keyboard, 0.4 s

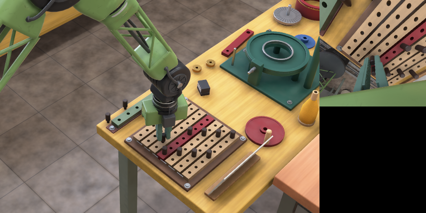R 48 1096 966, 0 100 0, 96 0 28, 12. Camera 1134, 3 71 70, 100 -4 0

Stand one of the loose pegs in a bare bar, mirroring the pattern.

> f7 x12
